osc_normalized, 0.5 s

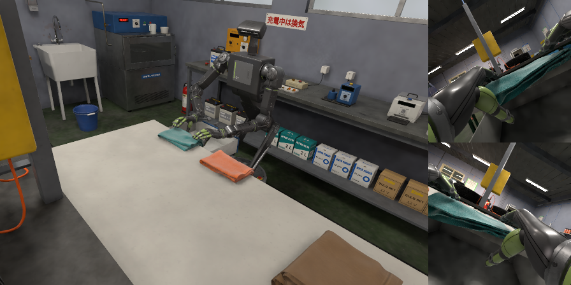R 601 -32 803, 76 26 -59, 61 1 79, 96, tips 15 -13 123, 21 104 125, 4 106 125, -12 107 122, -28 104 102. L 603 129 799, 78 -22 -58, -60 -1 -80, 96, tips 15 12 123, 21 -104 125, 4 -106 125, -12 -106 122, -28 -103 103. Base. Camera 1558 1140 1549, -65 -60 -47, -71 70 8

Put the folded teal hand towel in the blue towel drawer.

[0.282, 0.010, 0.007, 0.000, 0.000, 0.000, -1.00, 0.000, 0.000, 0.000, 0.000, 0.000, 0.000, 0.000, 0.000, 0.000, 0.000, 0.000, 0.000, 0.000, 0.000, 0.000, 0.283, 0.011, 0.001, 0.000, 0.000, 0.000, -1.00, 0.000, 0.000, 0.000, 0.000, 0.000, 0.000, 0.000, 0.000, 0.000, 0.000, 0.000, 0.000, 0.000, 0.000, 0.000, 0.000, 0.000, 0.000]
